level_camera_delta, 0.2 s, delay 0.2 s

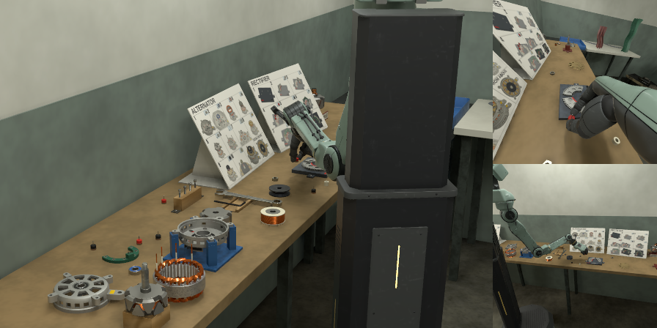R 181 809 2500, -27 90 34, 76 -2 65, 2, tips 20 41 149, 21 71 150, 8 54 77, -14 52 68. Base. Camera 884, 0 32 95, 100 0 0

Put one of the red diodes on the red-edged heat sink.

R548516547501506500498t501508498i501493498m500499500r500500500 B500500500
